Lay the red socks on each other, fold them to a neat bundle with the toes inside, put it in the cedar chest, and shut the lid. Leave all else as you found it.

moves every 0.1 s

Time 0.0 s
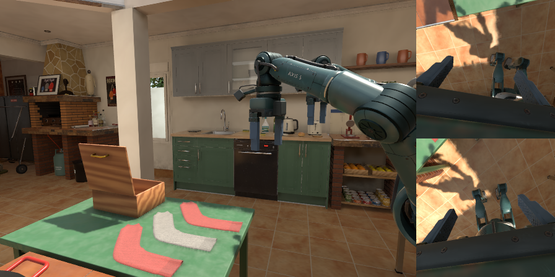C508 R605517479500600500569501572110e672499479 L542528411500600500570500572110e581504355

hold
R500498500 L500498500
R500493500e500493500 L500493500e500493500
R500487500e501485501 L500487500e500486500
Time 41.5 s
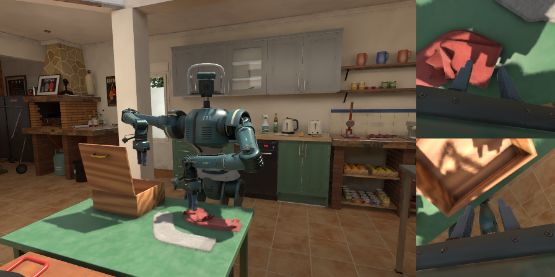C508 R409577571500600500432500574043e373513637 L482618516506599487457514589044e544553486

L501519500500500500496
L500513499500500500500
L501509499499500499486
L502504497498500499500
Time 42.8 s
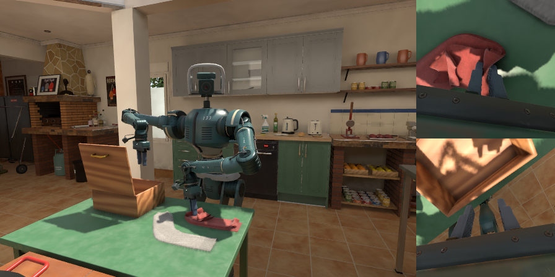C508 R409577571500600500432500574043e373513637 L484623512511597477458526587012e542556487

L501501499500500500494
L500501500500500500494
L500501500
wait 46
L501500500
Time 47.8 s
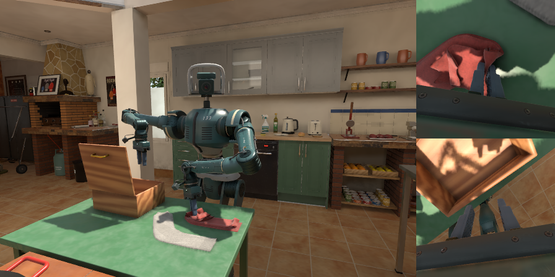C508 R409577571500600500432500574043e373513637 L484623511511597476458526587007e542556487

L505492498503497501500
L509483495506493503500
L510480494507491504500
L509481494507490504500
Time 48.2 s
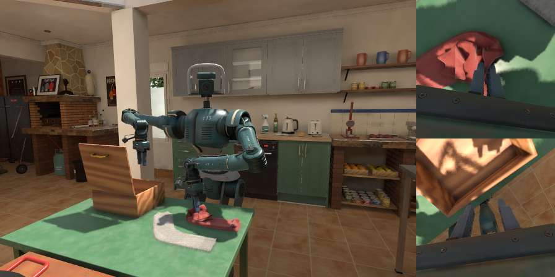C508 R409577571500600500432500574043e373513637 L487617510509598484450518585007e549553486

L509484495508490505500
L509486495508490506500
L509488495508490506500
L507490495508490506500
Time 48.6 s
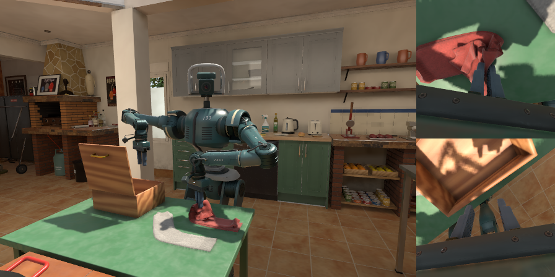C508 R409577571500600500432500574043e373513637 L490611508503600495438506579007e561549487

L504494497505494504500
hold
hold
hold
hold
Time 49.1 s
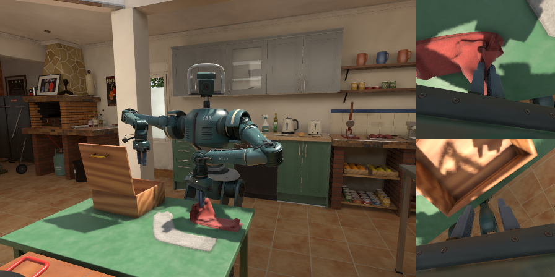C508 R409577571500600500432500574043e373513637 L492609507499600501433499574007e565548487

hold
L509494494504495504500
L518489489508489508500
L523488487509487509500
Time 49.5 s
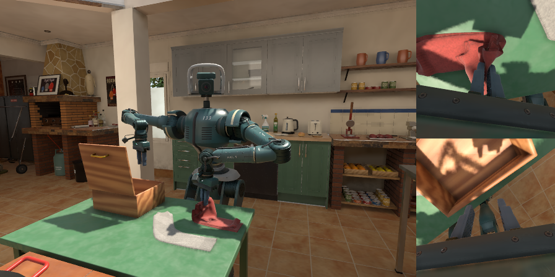C508 R409577571500600500432500574043e373513637 L497606504491599508426488566007e573545490

L522489488508488509500
L520492489507488510500
L519496489507488510500
L519501489507488510500
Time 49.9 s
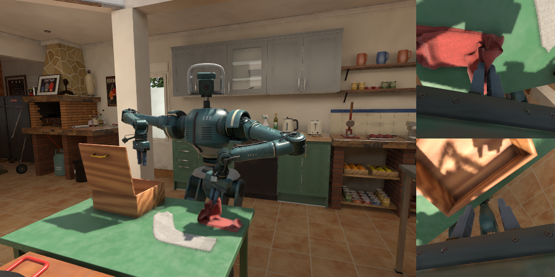C508 R409577571500600500432500574043e373513637 L505603499475596515419471550007e591539498

L518505489507487511500
L517507490506487511500
L517508490505487511500
L517509490504488511500
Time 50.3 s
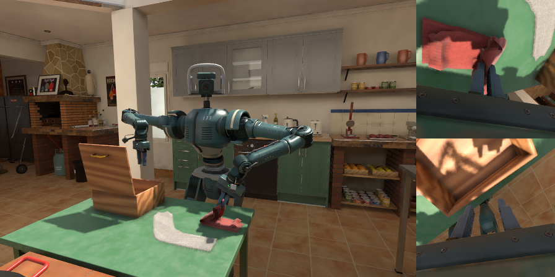C508 R409577571500600500432500574043e373513637 L513607494456588517417453531007e602534508

L517510490504489511500
L517513490503490510500
L517516490502490509500
L517518490502491509500
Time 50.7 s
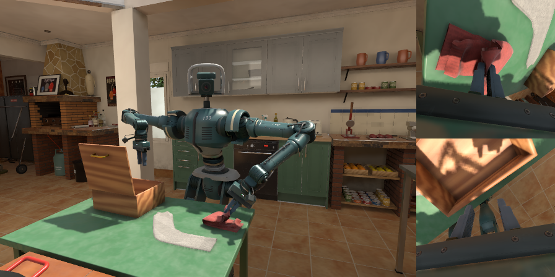C508 R409577571500600500432500574043e373513637 L520612490441580513422440517007e608529514

L516517491501492508500
L510511494
hold
L500500501501500500500
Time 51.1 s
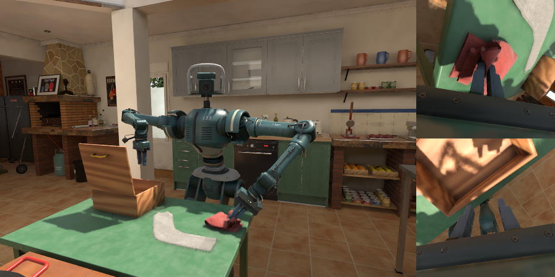C508 R409577571500600500432500574043e373513637 L524616488436577510424436512007e608529515

L499500501
hold
hold
L500500500500500500513
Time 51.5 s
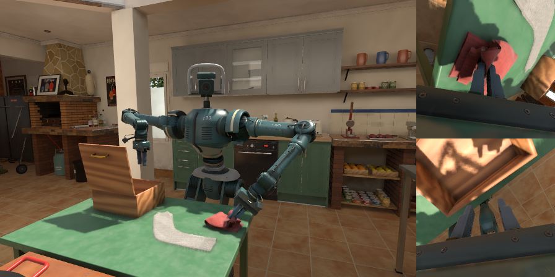C508 R409577571500600500432500574043e373513637 L523616488437577510424436512007e608529515

hold
hold
hold
L500500500500500500511
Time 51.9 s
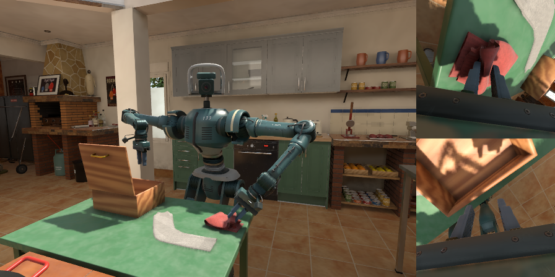C508 R409577571500600500432500574043e373513637 L524616488437577510424436512020e608529515

L502498500
L504495499500500500507
L510490498499500497500
L516484497498500491505
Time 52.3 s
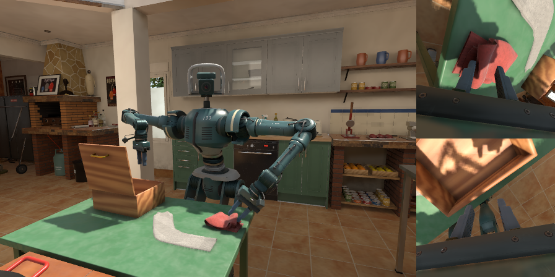C508 R409577571500600500432500574043e373513637 L526614488438578510423437512036e609527517

L517482498498500487500
L514484499498501485504
L508487500498502484500
L503489501498503484505
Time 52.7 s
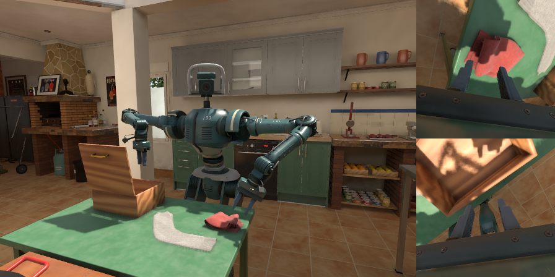C508 R409577571500600500432500574043e373513637 L532607487456590508412455515045e611523519

L500491501497505484500
L499492501497505484504
L497493502497506485500
L495494503496507485504
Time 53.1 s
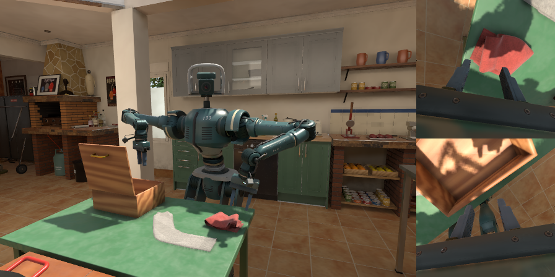C508 R409577571500600500432500574043e373513637 L531603488482598505405481525057e608527515

L494494504496507485500
L493495505496507486500
L494496503497505490500
L497499502498503495500
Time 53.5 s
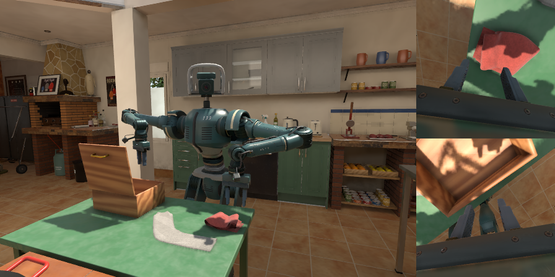C508 R409577571500600500432500574043e373513637 L529601489499600500406499534058e601534507

hold
hold
L499502499501500501500
L498514496504500508500
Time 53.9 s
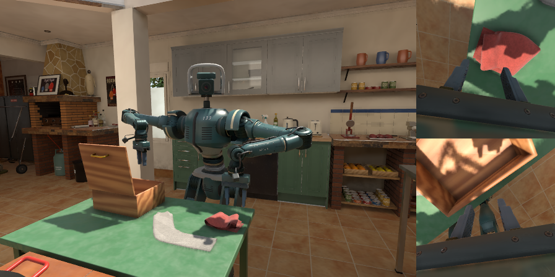C508 R409577571500600500432500574043e373513637 L529602489499600500406499534058e601535507

L496525492505500514500
L498528492504499513500
L499526495503500509500
L499523498
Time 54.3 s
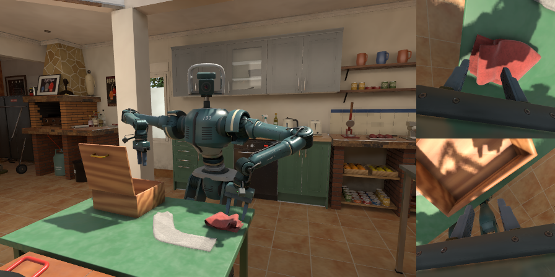C508 R409577571500600500432500574043e373513637 L527614486482598507408480533058e603534509

L499520499500500502500
L500518500
L500516500500500500496e496504496
L499512500e496503496
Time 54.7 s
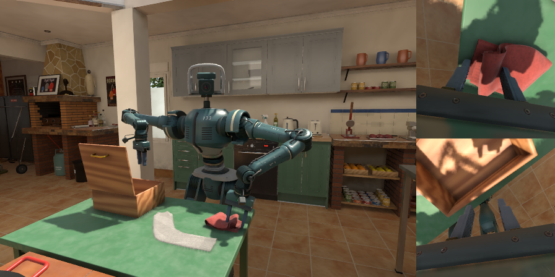C508 R409577571500600500432500574043e373513637 L527621486481598507408480534054e602537508

L498508500500500501489e498502498
L497504502501500502500
L495501502501499503490
L494501502502499504490
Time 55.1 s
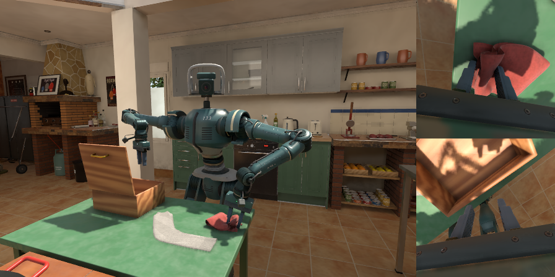C508 R409577571500600500432500574043e373513637 L525622487477597508409476533033e601537507

L495501502502500505490
L495501502502500506490
L495501503503500507490
L494501503503500507500
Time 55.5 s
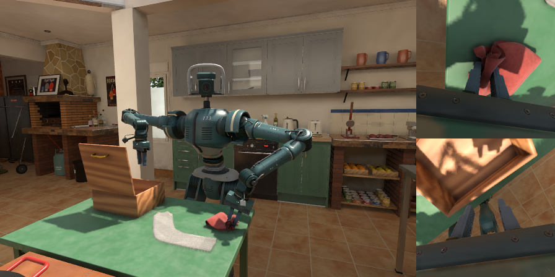C508 R409577571500600500432500574043e373513637 L523622488468594512412466532017e602537508

L494501502502500507500
hold
L499501501501500501500
hold
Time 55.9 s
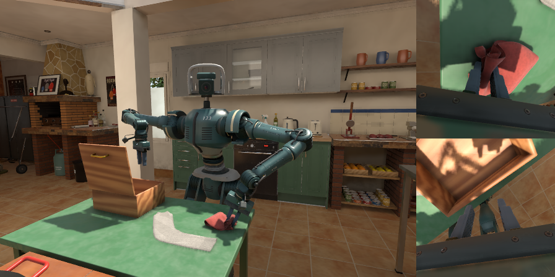C508 R409577571500600500432500574043e373513637 L522622488463592513413461531017e602537508

L500502500500500500492
L500502500500500500492
L500501500500500500493
L500501500500500500494
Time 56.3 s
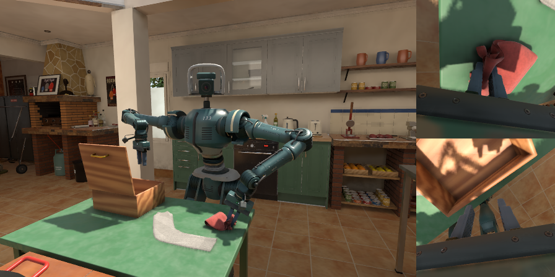C508 R409577571500600500432500574043e373513637 L521622488463592513414461531012e602537508

L500502500500500500494
L501502500500500500494
L499497501499500497500
L495488502498500493500
L491480503497500489500
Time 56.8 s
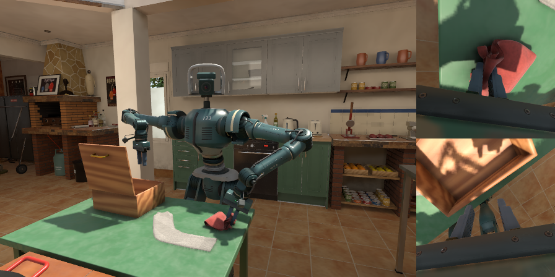C508 R409577571500600500432500574043e373513637 L521620489467594512412465532011e602537508

L490476503496500488500
L488475504496500488500
L485473505496500488500
L488478504496500490500
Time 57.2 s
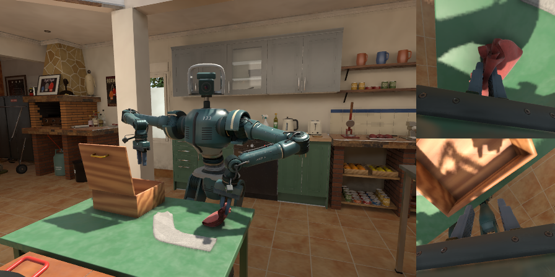C508 R409577571500600500432500574043e373513637 L516611490483598507407481533011e596540502

L495489501
hold
hold
L500500500500500499500
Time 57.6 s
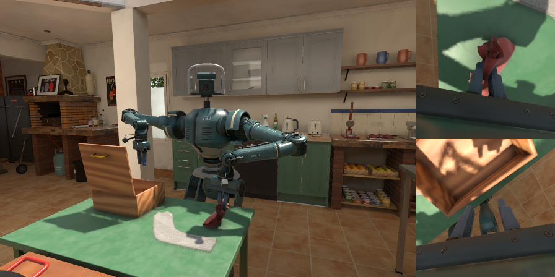C508 R409577571500600500432500574043e373513637 L514606491489599504407488533011e594540501

hold
hold
hold
hold
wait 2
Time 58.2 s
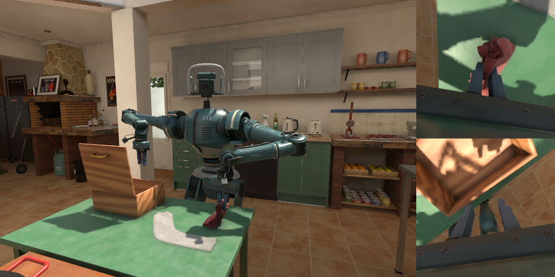C508 R409577571500600500432500574043e373513637 L514606491490599504406489533011e593541500

L490484505499498497500
L479467510498495494500e475500481
L473461513498493493500e465501476
L472463514498493494500
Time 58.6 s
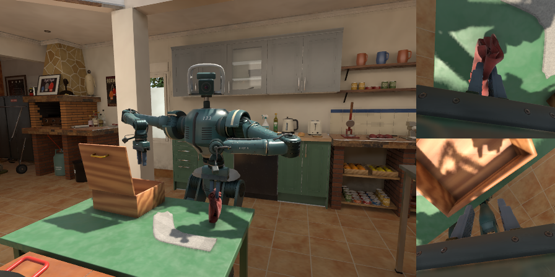C508 R409577571500600500432500574043e373513637 L505593495497600501404497526011e584541494

L470467515499493496500
L468470516500494497500
L466473517500494498500
L464475518500494500500e454494486
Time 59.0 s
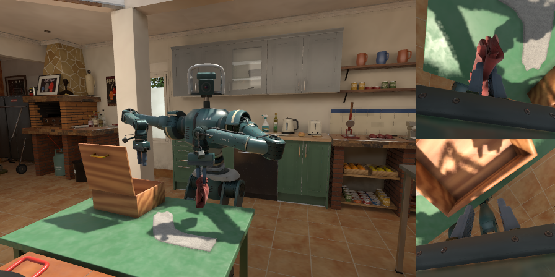C508 R409577571500600500432500574043e373513637 L491580502500600500402500517011e565541486

L463477519500494500500e454485488
R500500500 L463478519500494500500e456475490
L462478520500494500500e454473494
L461479520501494500500e454477498
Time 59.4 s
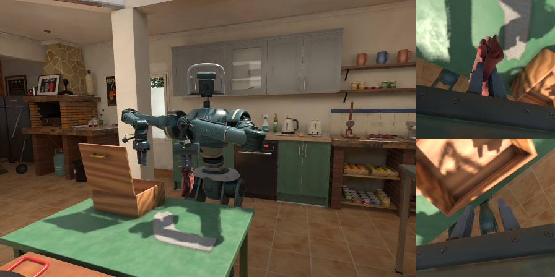C508 R409577571500600500432500574043e373513637 L475571511500600500400500509011e545532482

L460480521501494500500e454474501
L459481521500494500500e454475506
L458482522500494501500e453482510
L461485520500495501500e458488512
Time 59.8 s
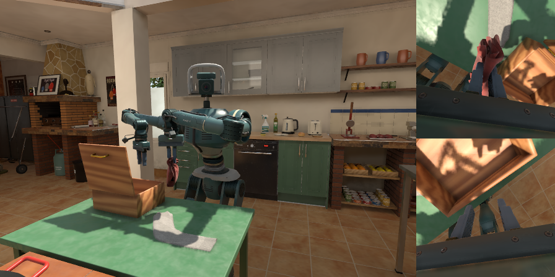C508 R409577571500600500432500574043e373513637 L457563520500600500400500501011e524523484

L476491512500497500500
L492497504
hold
hold
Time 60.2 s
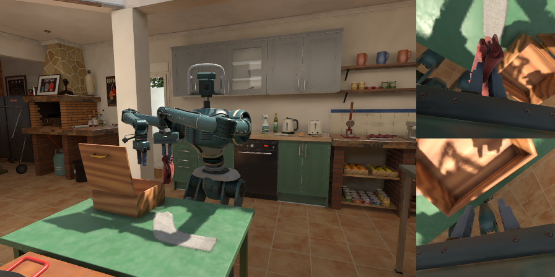C508 R409577571500600500432500574043e373513637 L453561522500600500400500499011e517521487

L501500500500499500500
hold
hold
B500496492
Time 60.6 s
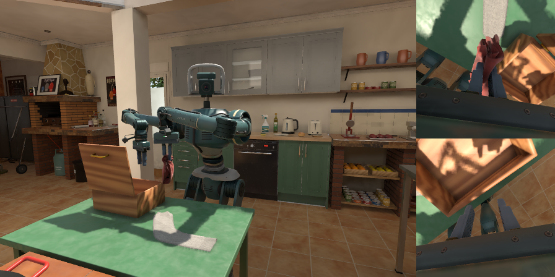C508 R409577571500600500433500574043e373513637 L453561522500600500400500499011e518521487

B500489477
B500480460
B500474449
B500472445
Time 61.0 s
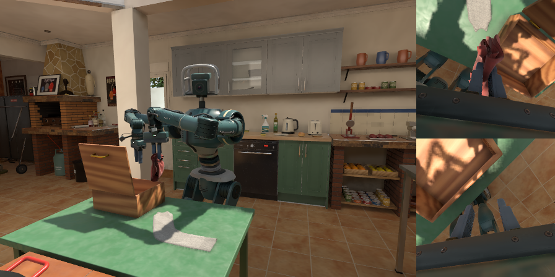C508 R399577588500600500442500582043e371513654 L436561534500600500401500511011e499521490

B499475449
B500481460
B500489477
B501495488
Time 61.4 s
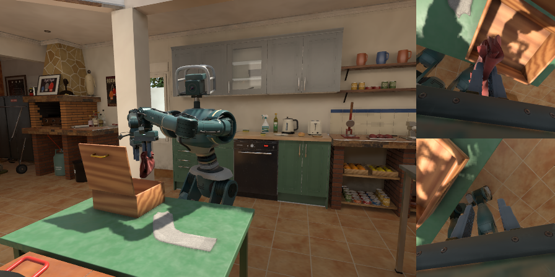C508 R392577603500600499451501587043e372513675 L424561546500600500402500521011e479521496

B502492482
L500500500 B504484466
B505476450
B506473443
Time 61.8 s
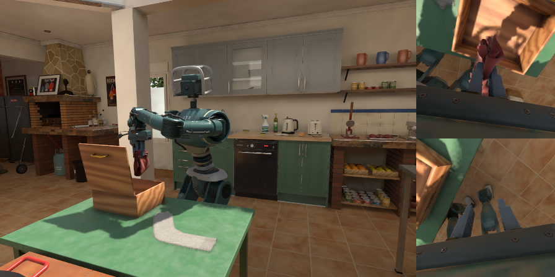C508 R385577618500600500461500592043e373513689 L410561558500600500405500532011e463521501

B506475446
B505481458
B502489476
L501500499501501501500
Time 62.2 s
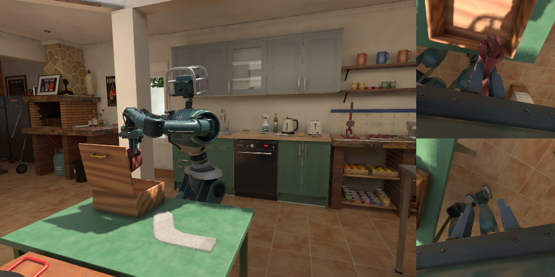C508 R381577633500600499471501596043e377513708 L399561570501600500409501541011e442521510

hold
hold
hold
hold
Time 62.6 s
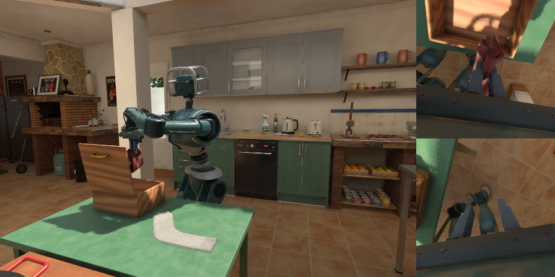C508 R381577633500600500471500596043e377513708 L400561570500600501409499542011e443521509

hold
hold
hold
hold
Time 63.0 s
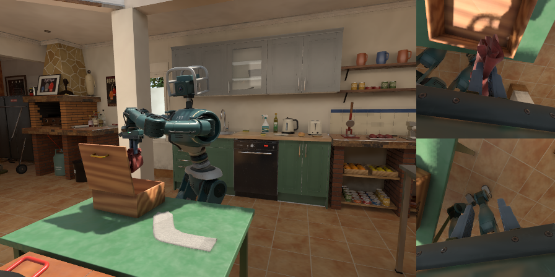C508 R381577633500600500471500596043e377513708 L400561570500600501409499542011e443521509

hold
hold
L483507487
L467515474499501499500
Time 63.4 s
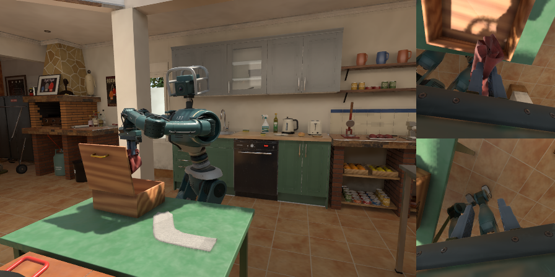C508 R381577633500600500471500596043e377513708 L395563566500600500409500542011e443522509

L468526470
L478533474
L486539479
L491542484500501502500
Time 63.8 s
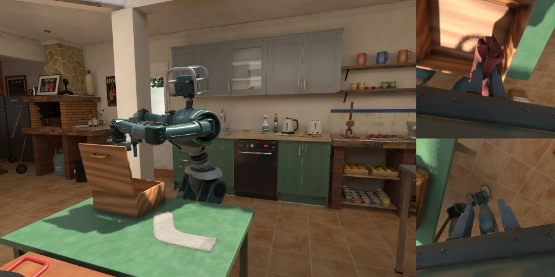C508 R381577633500600500471500596043e377513708 L386575557501600500409501542011e443529509

L495544490
L498543494501500503500e508519495
L500541497502500504500
L502536497502501505500
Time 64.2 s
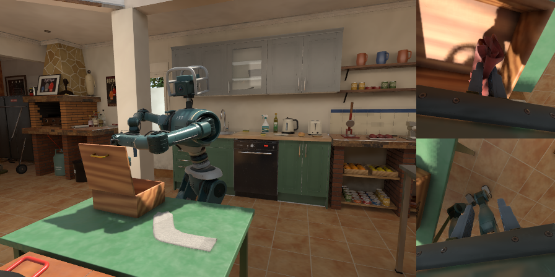C508 R381577633500600500471500596043e377513708 L385596553496600502409495542011e446538507

L507529495503501507500
L513522494505500510500
L518517493505500511500
L520515492505500511500
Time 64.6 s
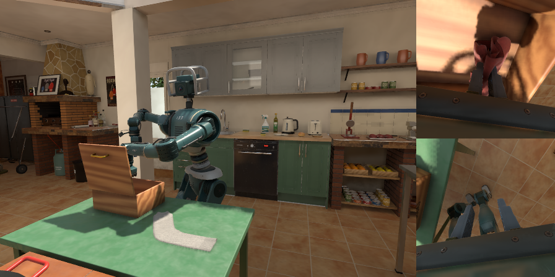C508 R381577633500600500471500596043e377513708 L390605551484598507411482542011e457545500

L518515492505500510500
L516515492505501509500
L514514493504501508500
L514514494503500508500
